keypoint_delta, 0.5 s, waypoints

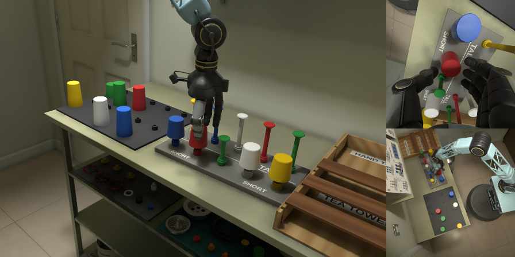R 52 416 868, 2 100 7, 30 -7 95, 58, tips 0 -41 176, 30 39 178, 0 40 178, -30 39 178. Camera 540, 3 44 90, 100 -6 0

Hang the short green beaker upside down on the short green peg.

R457442546499500495502500503t500500500i500500500m500500500r500500500
